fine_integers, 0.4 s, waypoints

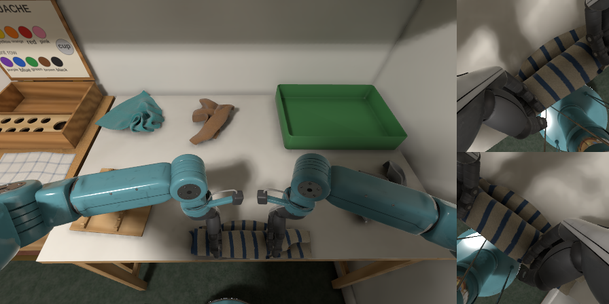R 281 -109 45, -73 15 -66, 67 0 -74, 8, tips 15 35 124, 21 59 125, 4 56 125. L 279 29 45, -73 -16 -66, -67 -1 74, 7, tips 16 -35 124, 21 -58 125, 4 -57 125. Base. Head 0 52. Camera 136 0 597, 62 0 -78, 0 -100 0
28083,-10859,4492,-17345,-16277,6201,781,1530,3457,12442,2113,5863,12502,434,5613,12463,27938,2852,4475,17449,-16168,-6133,741,1551,-3511,12422,2117,-5848,12540,436,-5657,12451,0,0,0,0,9008

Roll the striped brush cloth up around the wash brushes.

29377,-10786,4297,-17330,-16289,6178,1113,1556,3489,12368,2111,5871,12502,337,6329,12650,29245,2909,4234,17410,-16141,-6145,1165,1556,-3487,12428,2113,-5810,12554,388,-6539,12748,7,-7,0,0,9014
